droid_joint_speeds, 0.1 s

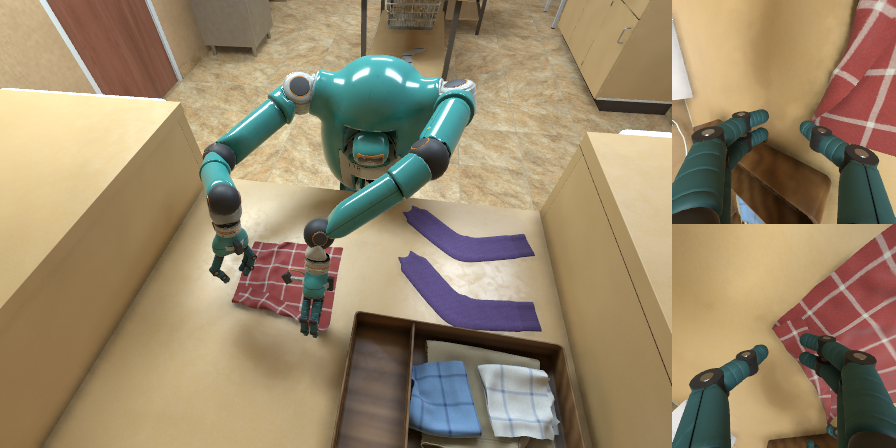R joints 71 52 -33 86 59 -103 -110, 595 -284 99, 23 -7 -97, -80 56 -23, 34, tips 0 -26 145, 12 25 147, -12 25 147. L joints 115 17 -107 56 -97 54 -107, 679 -50 67, 57 1 -82, -82 0 -57, 34, tips 0 26 145, 12 -25 147, -12 -25 147. Torso joints 459. Base. Camera 1010 120 878, -62 -17 -77, -22 98 -5

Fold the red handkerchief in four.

[-0.02, 0.07, 0.01, 0.00, 0.19, 0.01, -0.44, 0.72, 0.000, -0.009, 0.000, 0.000, 0.000, 0.000, 0.000, 0.013, 0.000, 0.11, 0.09, 0.22, 0.05, 0.44, 0.37, -0.39, 0.72, 0.000, 0.010, 0.001, 0.000, -0.020, 0.000, 0.000, -0.009, -0.009, 0.000, 0.000, 0.000, 0.00]
